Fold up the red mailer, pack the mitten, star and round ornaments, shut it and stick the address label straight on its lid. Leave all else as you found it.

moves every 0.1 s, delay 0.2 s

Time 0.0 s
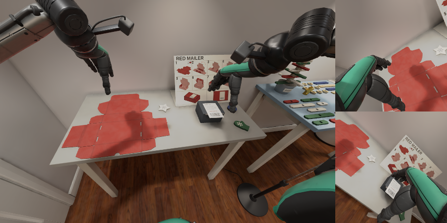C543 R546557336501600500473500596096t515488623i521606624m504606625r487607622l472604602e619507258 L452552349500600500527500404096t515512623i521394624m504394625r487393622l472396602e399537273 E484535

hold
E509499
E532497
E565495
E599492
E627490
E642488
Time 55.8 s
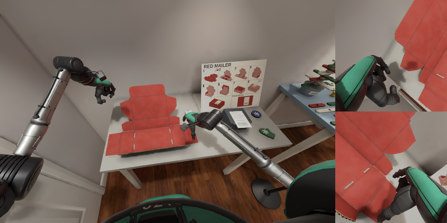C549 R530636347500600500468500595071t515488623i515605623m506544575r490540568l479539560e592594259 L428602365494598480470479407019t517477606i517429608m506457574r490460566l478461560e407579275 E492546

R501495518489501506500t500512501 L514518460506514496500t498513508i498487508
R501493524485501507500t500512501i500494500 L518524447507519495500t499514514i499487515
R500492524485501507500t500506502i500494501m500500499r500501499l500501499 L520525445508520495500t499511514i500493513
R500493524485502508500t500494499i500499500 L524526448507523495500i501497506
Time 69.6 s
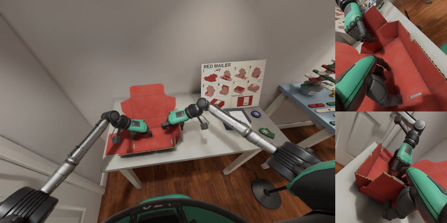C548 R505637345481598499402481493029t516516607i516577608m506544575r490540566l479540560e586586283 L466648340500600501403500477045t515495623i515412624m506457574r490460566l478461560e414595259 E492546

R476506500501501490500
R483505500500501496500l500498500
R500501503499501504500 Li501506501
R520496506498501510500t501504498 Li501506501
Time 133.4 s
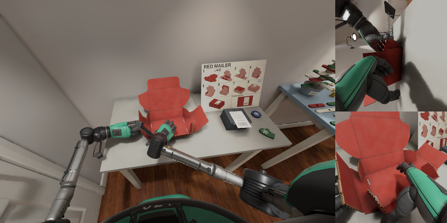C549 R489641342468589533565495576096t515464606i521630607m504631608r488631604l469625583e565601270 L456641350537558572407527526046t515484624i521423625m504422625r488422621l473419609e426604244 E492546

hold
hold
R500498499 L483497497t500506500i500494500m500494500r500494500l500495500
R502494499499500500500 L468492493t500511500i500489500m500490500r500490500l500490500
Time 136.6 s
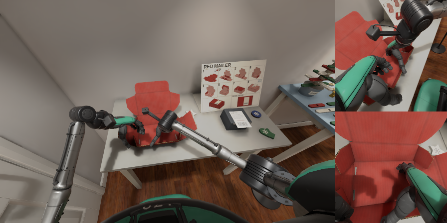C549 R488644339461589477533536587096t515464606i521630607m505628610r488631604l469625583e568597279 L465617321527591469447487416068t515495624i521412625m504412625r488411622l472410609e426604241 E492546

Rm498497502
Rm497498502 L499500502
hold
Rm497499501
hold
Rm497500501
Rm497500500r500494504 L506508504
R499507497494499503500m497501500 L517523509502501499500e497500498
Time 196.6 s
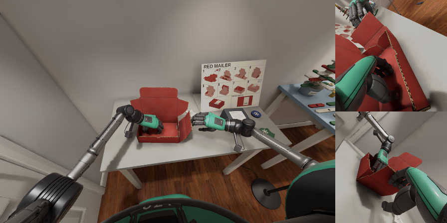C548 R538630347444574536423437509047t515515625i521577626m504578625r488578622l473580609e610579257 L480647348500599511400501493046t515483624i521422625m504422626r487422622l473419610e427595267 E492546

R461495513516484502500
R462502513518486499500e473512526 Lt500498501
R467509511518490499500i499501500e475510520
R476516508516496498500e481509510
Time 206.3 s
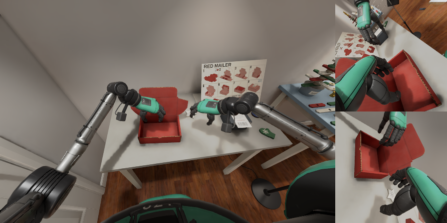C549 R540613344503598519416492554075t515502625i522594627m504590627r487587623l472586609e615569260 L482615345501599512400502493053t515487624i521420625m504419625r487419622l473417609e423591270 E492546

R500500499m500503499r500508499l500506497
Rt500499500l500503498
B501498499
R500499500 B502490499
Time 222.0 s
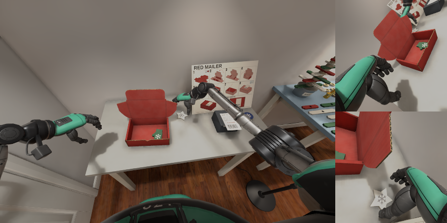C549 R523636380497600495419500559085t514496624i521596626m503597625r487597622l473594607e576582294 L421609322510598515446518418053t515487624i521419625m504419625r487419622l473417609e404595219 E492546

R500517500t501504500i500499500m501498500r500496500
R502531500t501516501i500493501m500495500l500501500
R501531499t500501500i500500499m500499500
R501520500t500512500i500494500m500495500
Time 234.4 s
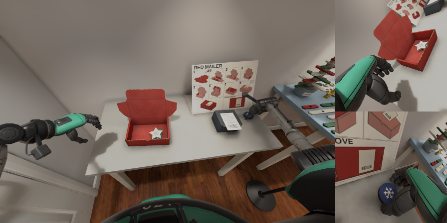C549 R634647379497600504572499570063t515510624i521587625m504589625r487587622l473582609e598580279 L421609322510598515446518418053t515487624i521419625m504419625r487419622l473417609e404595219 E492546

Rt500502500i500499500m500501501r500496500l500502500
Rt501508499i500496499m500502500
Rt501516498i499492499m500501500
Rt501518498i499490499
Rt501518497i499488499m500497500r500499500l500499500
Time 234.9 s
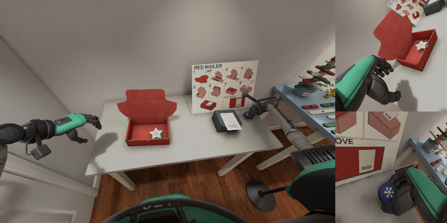C549 R633647379497600504572499570053t515513624i521581625m504582624r487577622l473579609e598580279 L421609322510598515446518418053t515487624i521419625m504419625r487419622l473417609e405595219 E492546

Ri500487499m500496500r500498500l500498500
hold
Rt502517498
hold
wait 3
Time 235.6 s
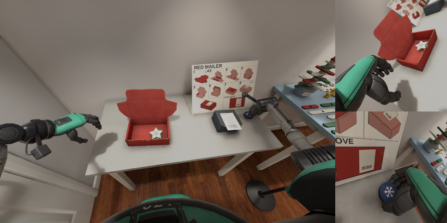C549 R633647379497600504572499570052t515515624i522582625m504581624r487575622l473578609e598580279 L421609322510598515446518418053t515487624i521419625m504419625r487419622l473417609e405595219 E492546

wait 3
R500498499
R500490499
R500472500
R499456499
R494449494500495500500e523486483
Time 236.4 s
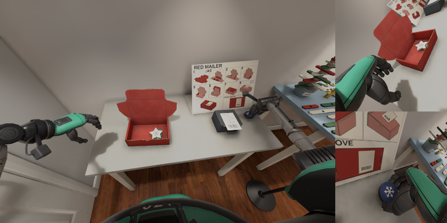C549 R633645378497600503572500570052t515515624i522582625m504582625r487575622l473577609e598580278 L421609322510598515446518418053t515487624i521419625m504419625r487419622l473417609e404595218 E492546

R485452488500488500500
R470463477500478500500
R454476469500469500500
R442486467499467500500
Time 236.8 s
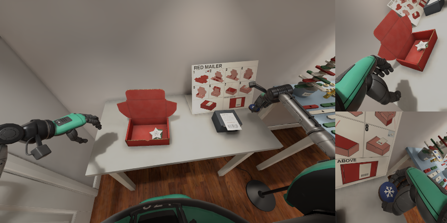C549 R629626376497600504564499577052t515515624i522582625m504582625r487575622l473577609e606576271 L421609322510598515446518418053t515487624i521419625m504419625r487419622l473417609e404595219 E492546

R435492472499469501500
R432496477500472501500
R431498480500475501500
R431498481500476500500
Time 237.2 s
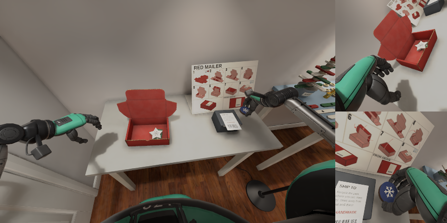C549 R605620364497600502525498597052t515515624i522582625m504582625r487575622l473577609e615570256 L421609322510598515446518418053t515487624i521419625m504419625r487419622l473417609e404595219 E492546

R431499482500477500500
R431499482500477500500
R431499482500477501500
R430499482500477501500
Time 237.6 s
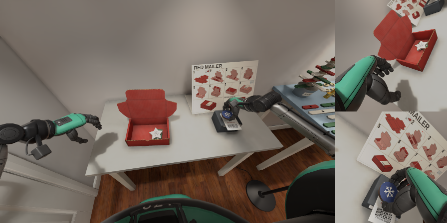C549 R577620357498600502492498600052t515515624i522582625m504582625r487575622l473577609e615571254 L421609322510598515446518418053t515487624i521419625m504419625r487419622l473417609e404595219 E492546

R430499482500477500500
R430499483500477500500
R430499483500477500500
R430499484500475500500
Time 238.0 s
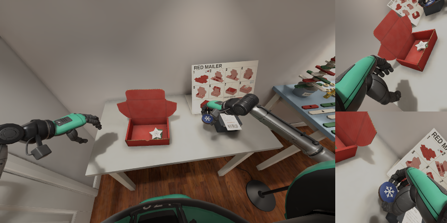C549 R549620350498600501461498592052t515515624i522582625m504582625r487575622l473577609e611575258 L421609322510598515446518418053t515487624i521419625m504419625r487419622l473417609e404595219 E492546

R430499486500473500500
R430499491500470500500
R430500495501467500500
R430500498501463500500
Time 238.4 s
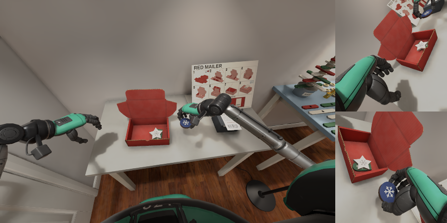C549 R521621344499600500431499573052t515515624i522582625m504582625r487575622l473577609e601583269 L421609322509598515446518418053t515487624i521419625m504419625r487419622l473417609e404595219 E492546

R433504500500463500500
R447517502500470500500
R464532502500479500500
R482542501501489500500
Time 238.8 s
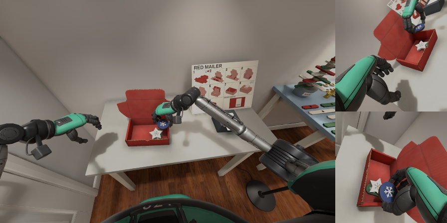C549 R493622344500600499405500531052t515515624i522582625m504582625r487575622l473577609e582587285 L421609322509598515446518418053t515487624i521419625m504419625r487419622l473417609e404595218 E492546

R494543500501496501500
R501535499
R502523500
R501510500
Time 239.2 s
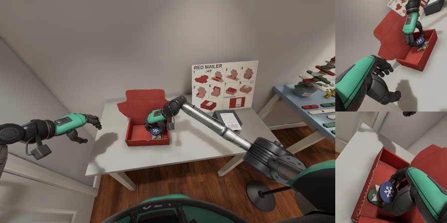C549 R486638345500600500401500517052t515515624i522582625m504582625r487575622l473577609e572589288 L421609322510598515446518418053t515487624i521419625m504419625r487419622l473417609e404595219 E492546

hold
hold
hold
hold
Rt502513498i499490499m501497500
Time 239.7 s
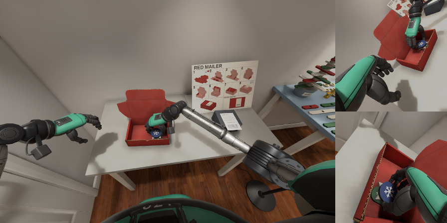C549 R487642345500600500401500517052t515515624i522582625m504582625r487575622l473577609e571590286 L421609322510598515446518418053t515487624i521419625m504419625r487419622l473417609e404595219 E492546

Rt501504500i499497500m500499500
R500500500t500499500i500501500m500501500r500501500l500501500
Rt499499500i500501500r500502500l500502500
Rt500499500i500502500m500502500r500503500l500503500
Rt500498500i500502500m500503500r500503500l500503500
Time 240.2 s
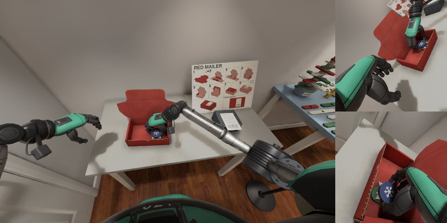C549 R487642345500600500401500517055t515513624i521583625m504583625r487576622l473578609e571590286 L421609322510598515446518418053t515487624i521419625m504419625r487419622l473417609e404595219 E492546

Rt500493500i500505500m500506500r500507500l500507500
Rt500494500i500504500m500504500r500510500l500508500
Ri500501500m500501500r500508500
Rl500503500
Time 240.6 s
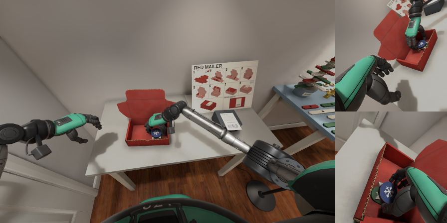C549 R487642345500600500401500517063t515509625i521587625m504587625r487582622l472585610e571590286 L421609322510598515446518418053t515487624i521419625m504419625r487419622l473417609e404595219 E492546

hold
hold
R500499500
R500496500
R500490500
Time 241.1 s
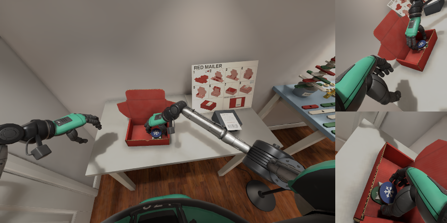C549 R487642345500600500401500517066t515506624i521587625m504587625r487588622l473588610e571590286 L421609322510598515446518418053t515487624i521419625m504419625r487419622l473417609e404595219 E492546

R500476500
R500464501
R501457500
R501459500
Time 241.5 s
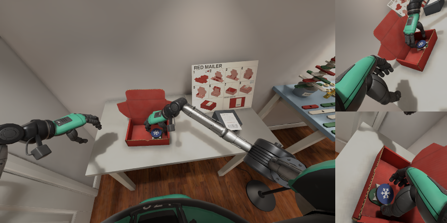C549 R486635345500600500401500517066t515506624i521587625m504587625r487588622l473588610e572589287 L421609322510598515446518418053t515487624i521419625m504419625r487419622l473417609e404595218 E492546

R500473500
hold
hold
hold
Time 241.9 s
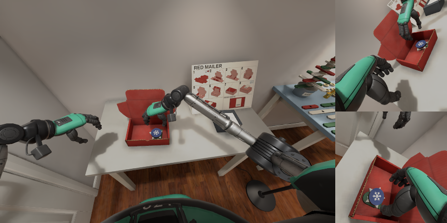C549 R487622345500600501401500517066t515506624i521587625m504587625r487588622l473588610e574586290 L421609322510598515446518418053t515487624i521419625m504419625r487419622l473417609e404595219 E492546

hold
B494504493
B485512483
B477519474
B475521471
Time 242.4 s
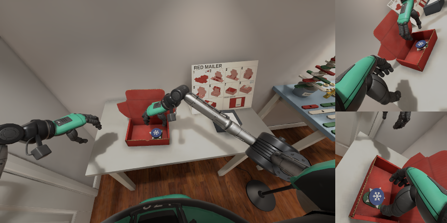C549 R486622344500600500401500517066t515506624i521587625m504587625r487588622l473588610e573586290 L421609321510598514446517417053t515487624i521419625m504419625r487419622l473417609e404595218 E492546

B479517475
B488510485
hold
hold
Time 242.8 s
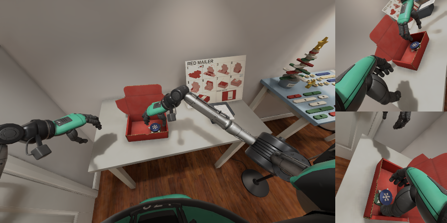C548 R487622345500600501401500517066t515506624i521587625m504587625r487588622l473588610e575586292 L422609322510598515446518418053t515487624i521419625m504419625r487419622l473417609e405595220 E492546

hold
hold
hold
hold
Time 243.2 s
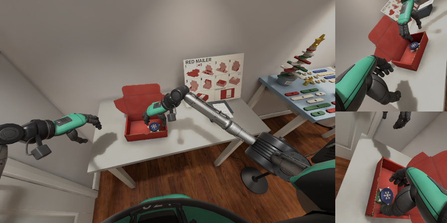C549 R486623344500600500401500517066t515506624i521587625m504587625r487588622l473588610e573586289 L421609321509599514446517417053t515487624i521419625m504419625r487419622l473417609e404595217 E492546

hold
hold
hold
R500499499
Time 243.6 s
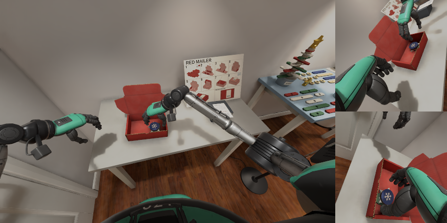C549 R487622345500600500401500517066t515506624i521587625m504587625r487588622l473588610e574586291 L421609322510598515446518418053t515487624i521419625m504419625r487419622l473417609e405595219 E492546

R505499501 L505501504500504501500t500497500i500503500m500503500r500503500l500503500
R522499508500500502500 L520504520500515504500t500493500m500502500
R538498516499499504500 L534507535499526508500t500499500i500501500m500501500r500501500l500499500
R546498520498499506500 L542509542499532509500t500496500i500503500m500502500r500501500l500501500
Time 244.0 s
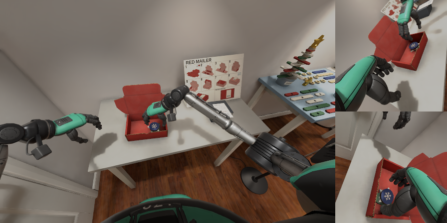C549 R487622345500600500401500517066t515506624i521587625m504587625r487588622l473588610e574586291 L422609322510598515445517418052t515487624i521420625m504420625r487420622l473418609e404595220 E492546

R547498520498499506500 L543509543500533509500t500501500i500501500m500501500l500501500
R547498518499499505500 L543509542500532508500e516492570
R546497517499499505500 L544511538500529508500i500499500
R545497518499500505500 L547517530500522506500
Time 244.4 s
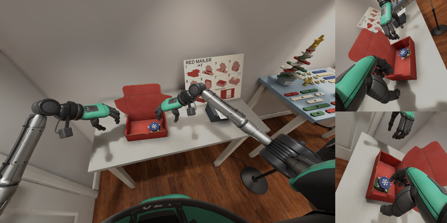C549 R504621351493600499402493516066t515506624i521587625m504587625r487588622l473588610e584584287 L437613337503599510415508447045t515483624i521423625m504422625r487422622l473420609e401592244 E492546

R544498519499500504500 L545526521501514504500
R541499523499499504500 L537534512
R534501529499499503500 L526539505501502500500
R518505535 L513541501
